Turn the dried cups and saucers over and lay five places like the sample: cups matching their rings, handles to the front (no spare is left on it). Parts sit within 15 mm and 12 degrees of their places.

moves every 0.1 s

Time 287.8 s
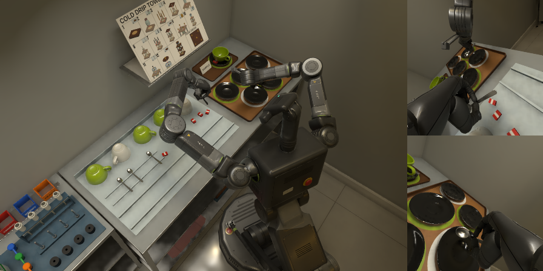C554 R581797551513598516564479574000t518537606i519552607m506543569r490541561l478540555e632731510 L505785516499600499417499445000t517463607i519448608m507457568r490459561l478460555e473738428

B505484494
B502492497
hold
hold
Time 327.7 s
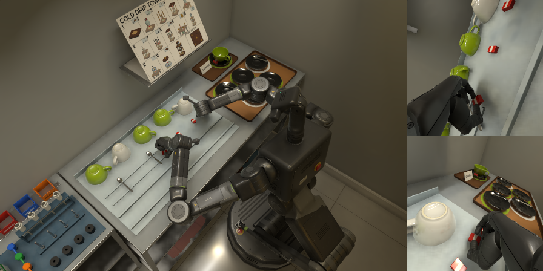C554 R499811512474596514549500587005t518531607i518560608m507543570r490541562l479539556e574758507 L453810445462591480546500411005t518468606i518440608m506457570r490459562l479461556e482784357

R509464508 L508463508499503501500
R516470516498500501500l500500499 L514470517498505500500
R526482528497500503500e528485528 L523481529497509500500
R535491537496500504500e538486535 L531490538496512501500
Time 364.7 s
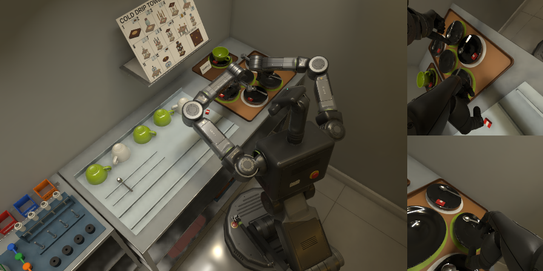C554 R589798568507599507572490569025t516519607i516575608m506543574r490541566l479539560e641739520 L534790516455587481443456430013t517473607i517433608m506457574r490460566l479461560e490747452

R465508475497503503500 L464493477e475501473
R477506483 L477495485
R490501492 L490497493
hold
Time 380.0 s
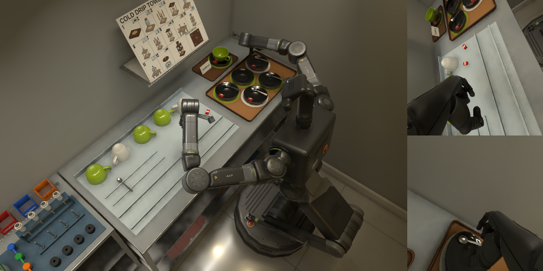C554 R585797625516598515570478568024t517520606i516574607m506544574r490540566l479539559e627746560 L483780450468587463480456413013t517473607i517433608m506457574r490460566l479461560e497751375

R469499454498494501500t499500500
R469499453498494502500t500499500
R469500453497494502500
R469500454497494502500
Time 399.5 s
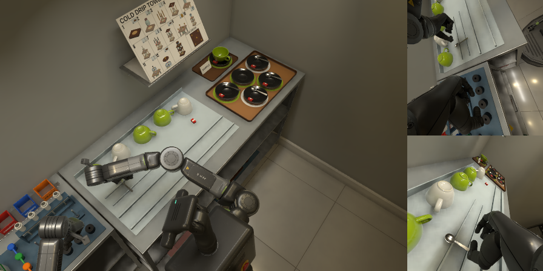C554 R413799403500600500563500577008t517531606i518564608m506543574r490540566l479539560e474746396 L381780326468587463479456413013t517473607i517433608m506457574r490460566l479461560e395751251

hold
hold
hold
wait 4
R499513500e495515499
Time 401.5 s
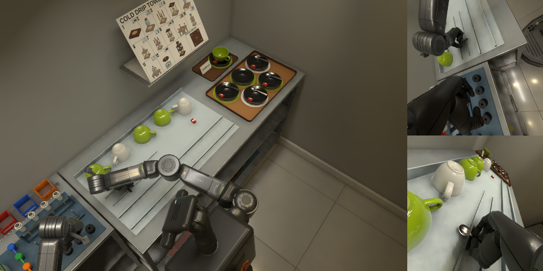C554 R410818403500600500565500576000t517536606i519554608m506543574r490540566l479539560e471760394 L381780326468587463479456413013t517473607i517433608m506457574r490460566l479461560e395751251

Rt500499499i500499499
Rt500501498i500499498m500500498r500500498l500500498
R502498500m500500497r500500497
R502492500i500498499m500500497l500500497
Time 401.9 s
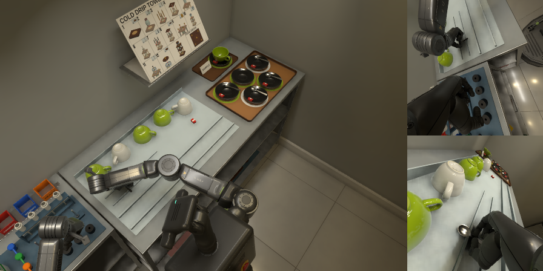C554 R410817403500600500565500576000t517536605i519553607m507543572r490540564l479539558e471760395 L381780326468587463479456413013t517473607i517433608m506457574r490460566l479461560e395751251

R502484500t500502500i500498500m500500497r500500497
R501472500m500500497l500501498
R502464501t501502500r499501498e500478495
R508463506500500499500m500500498l500501499e505473500
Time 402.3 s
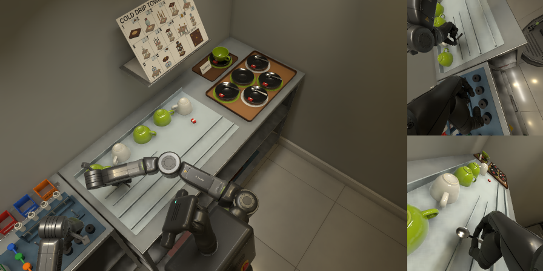C554 R410806403500600500565500576000t517536606i519552607m507544569r490541561l479540556e471754394 L381780326468587463479456413013t517473607i517433608m506457574r490460566l479461560e395751251

R515469514501500499500e511473509
R524480526501500499500t500503499i500498500e519478522
R532489534502500499500e525477528
R537495539502501498500e528477527
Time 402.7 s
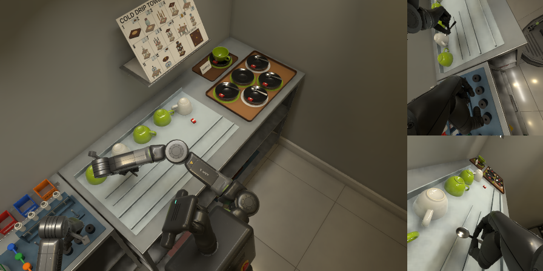C554 R421799415501600503565497576000t517537607i519552608m507544568r490541561l478540555e479743403 L381780326468587463479456413013t517473607i517433608m506457574r490460566l479461560e395751251

R539497540502501498500e529480526
R539498540502500498500
R538498540502500497500
R538497541502500497500
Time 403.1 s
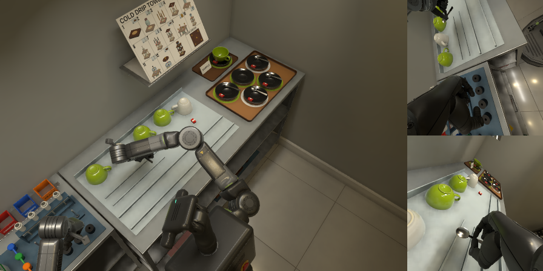C554 R436798432505600505565493576000t517537607i519552608m507544568r490541561l478540555e493736415 L381780326468587463479456413013t517473607i517433608m506457574r490460566l479461560e395751251

R539498541502500498500
R539498541503500498500
R539498540503501498500
R538498540502501498500
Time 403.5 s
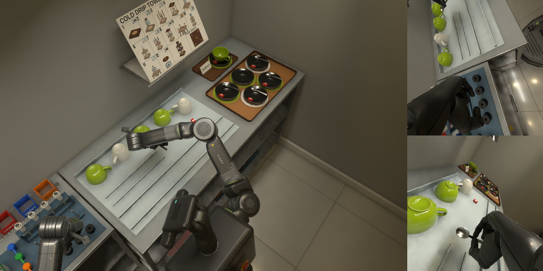C554 R452798450508599509565488575000t517537607i519552608m507544568r490541561l478540555e507735424 L381780326468587463479456413013t517473607i517433608m506457574r490460566l479461560e395751251

R538498540502500498500
R539498541502500498500e531497511
R539497541503500498500e530501511
R538497540503500498500e529506511
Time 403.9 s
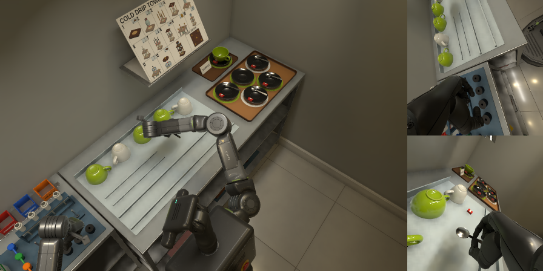C554 R467797468510599512565484575000t517537607i519552608m507544568r490541561l478540555e520734430 L381780326468587463479456413013t517473607i517433608m506457574r490460566l479461560e395751251

R538499540503500497500
R537498540
R536496539503500498500
R530498530
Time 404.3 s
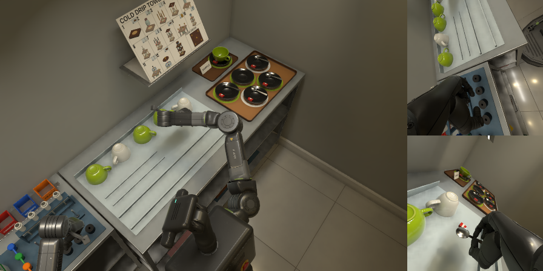C554 R482797485514598515564480574000t517537607i519552608m507544568r490541561l478540555e532737433 L381780326468587463479456413013t517473607i517433608m506457574r490460566l479461560e394752251

R520498519502500499500
R509498509
hold
hold
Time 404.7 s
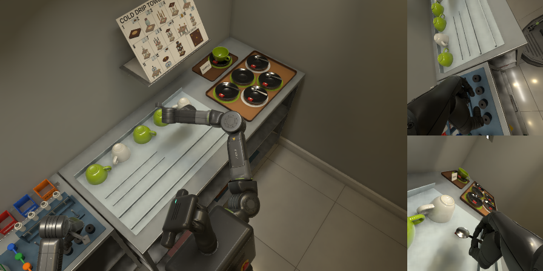C554 R486796489514598516564479574000t517537607i519552608m507544568r490541561l478540555e535738434 L381780326468587463479456413013t517473607i517433608m506457574r490460566l479461560e394752251

R501499499
hold
hold
B500498500
B500493500
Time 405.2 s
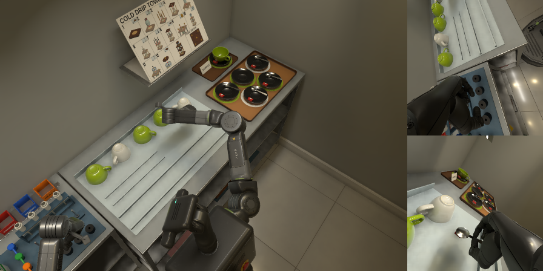C554 R486796489514598516564478574000t517537607i519552608m507544568r490541561l478540555e536738434 L381780326468587463479456413013t517473607i517433608m506457574r490460566l479461560e395752252

B500485500
B500477500
B500469500
B500462500
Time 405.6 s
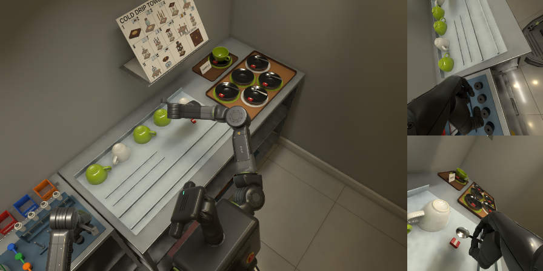C554 R493796497514598516564478574000t517537607i519552608m507544568r490541561l478540555e541738441 L388780335468587463479456413013t517473607i517433608m506457574r490460566l479461560e400752259

B500456500
B500450500
B500445500
B500440501
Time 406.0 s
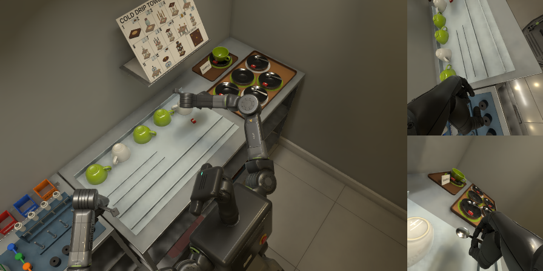C554 R507796514514598516564478574000t517537607i519552608m507544568r490541561l478540555e555738458 L402780352468587463479456413013t517473607i517433608m506457574r490460566l479461560e414752275

B500436500
B500432500
B500431500
B500429500
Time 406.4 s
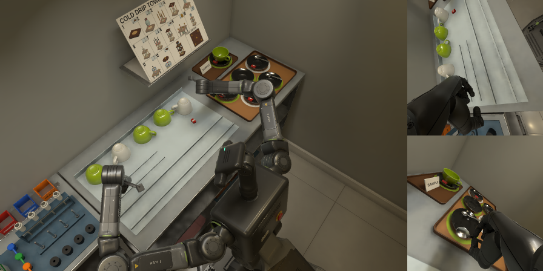C554 R526797537514598516564479574000t517537607i519552608m507544568r490541561l478540555e573738480 L421780375468587463479456413013t517473607i517433608m506457574r490460566l479461560e432752297

B500430500
B500430500
B500432500
B500434501
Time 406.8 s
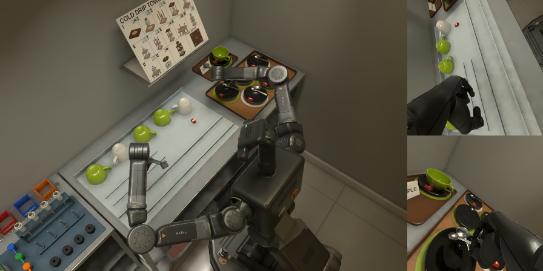C554 R545797561514598516564479574000t517537607i519552608m507544568r490541561l478540555e592738504 L441780398468587463480455413013t517473607i517433608m506457574r490460566l479461560e452752321

B500438501
B500440500
B500446500
B500451500
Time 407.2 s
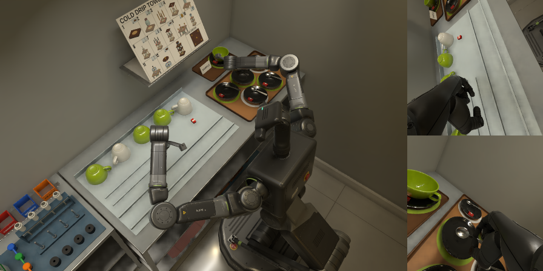C554 R561797580514598516564479574000t517537607i519552608m507544568r490541561l478540555e609738524 L457780418468587463480455413013t517473607i517433608m506457574r490460566l479461560e468752341

B500458500
B500464500
B500471500
B500479500
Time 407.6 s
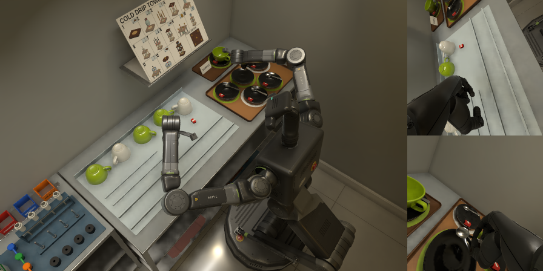C554 R570797592514598516564479574000t517537607i519552608m507544568r490541561l478540555e619738536 L466780429468587463480455413013t517473607i517433608m506457574r490460566l479461560e478752353

B500487500
B500494500
hold
hold
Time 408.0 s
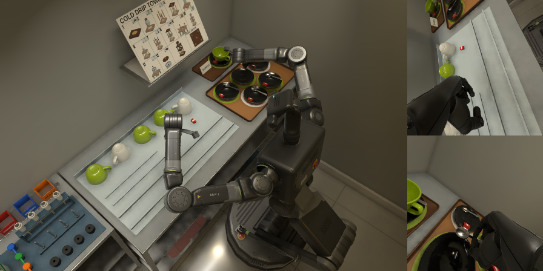C554 R571796593514598516564479574000t517537607i519552608m507544568r490541561l478540555e621738539 L467780430468587463480456413013t517473607i517433608m506457574r490460566l479461560e481752356

hold
hold
R501499500
hold
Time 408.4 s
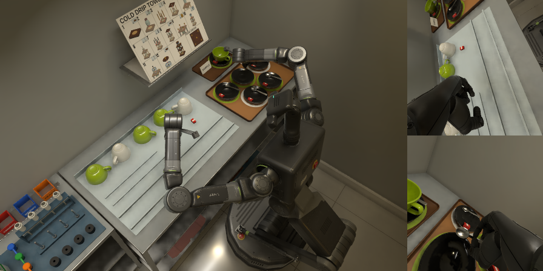C554 R571796593514598516564479574000t517537607i519552608m507544568r490541561l478540555e621738539 L467780431468587463480456413013t517473607i517433608m506457574r490460566l479461560e481752356

hold
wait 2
R501513502
R502526505e496517506
R503533507e497524507
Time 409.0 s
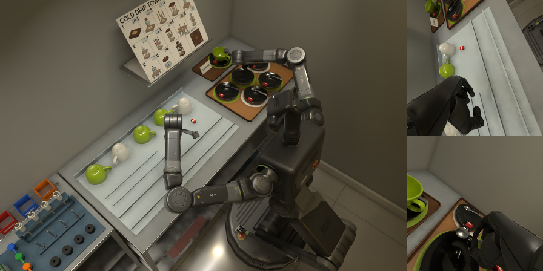C554 R571802594514598516564478574000t517537607i519552608m507544568r490541561l478540555e620741540 L467780430468587463480456413013t517473607i517433608m506457574r490460566l479461560e481752356

R502530506
R501523504
R500512502
R501507500
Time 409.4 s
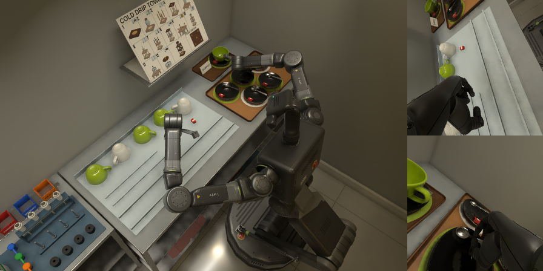C554 R572812597514598516564479574000t517537607i519552608m507544568r490541561l478540555e619747542 L467780431468587463480456413013t517473607i517433608m506457574r490460566l479461560e481752356

R501505499
R501504499
R500504499
hold
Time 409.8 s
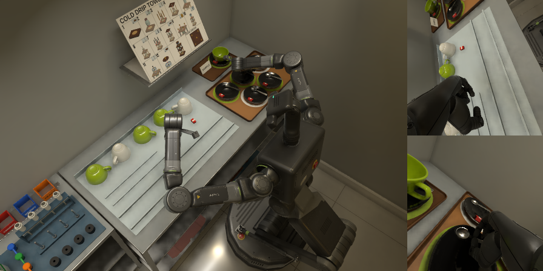C554 R572814597514598516564479574000t517537606i519552608m507544568r490541561l478540555e619748542 L467780431468587463480456413013t517473607i517433608m506457574r490460566l479461560e481752356

Rt501502499i500499500
Rt500501500
Rt500499500i500501500
Rt500498500
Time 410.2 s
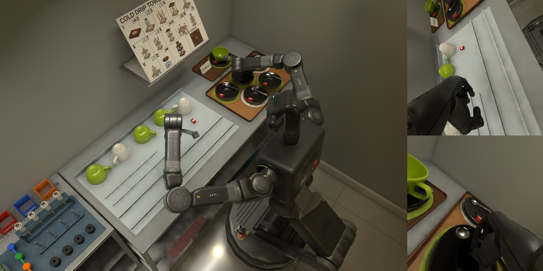C554 R572815596514598516564479574000t517537606i519553608m507544568r490541561l478540555e619748542 L467780431468587463480456413013t517473607i517433608m506457574r490460566l479461560e481752356

Rt500497500i500502499
Rt500497500
Ri499502500
Rt500500501i499504500m500500502r500500502l500500501
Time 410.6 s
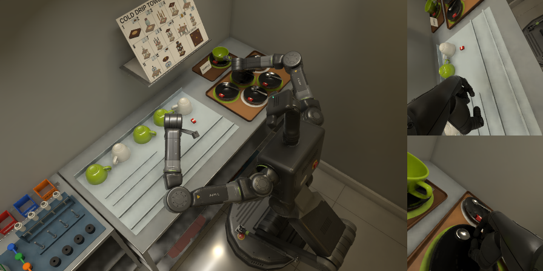C554 R572815596514598516564479574000t517534606i519555608m507544568r490541561l478540555e619748542 L467780431468587463480456413013t517473607i517433608m506457574r490460566l479461560e481752356

Rt500499500i499506500l500499502
Rt500498500i499507500m500500502r500499503l501499503
Rm500500502r500500502l501499503
Rt501498500m500500502r500500502
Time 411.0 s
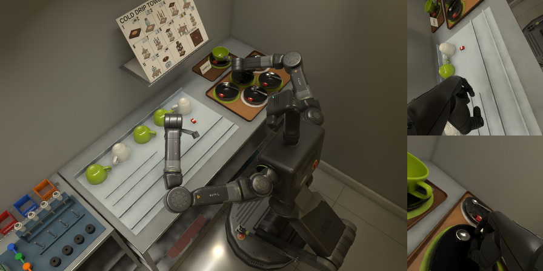C554 R572815596514598516564479574005t517532606i518562608m507543571r490540564l479539558e619748542 L467780431468587463480456413013t517473607i517433608m506457574r490460566l479461560e481752356

Rm499500502r500500502
R501497499m499500502
R501494499m500500502
R501489499m500500502
